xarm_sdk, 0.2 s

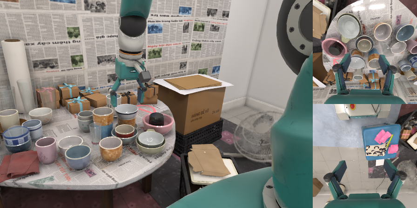R 439 10 666, 0 0 -100, 0 100 0, 96. L 148 694 551, 1 14 -99, -99 13 0, 75. Camera -156 153 803, 56 73 -38, 80 -59 5
right.set_servo_cartesian([438.7, 9.6, 665.9, -180.0, -0.1, -180.0])
right.set_gripper_position(850)
left.set_servo_cartesian([148.2, 694.2, 551.4, 179.7, 7.9, -97.5])
left.set_gripper_position(667)

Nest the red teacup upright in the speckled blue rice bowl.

right.set_servo_cartesian([438.7, 9.5, 665.9, -180.0, -0.1, -180.0])
left.set_servo_cartesian([143.6, 667.6, 576.3, 179.7, 7.6, -97.5])
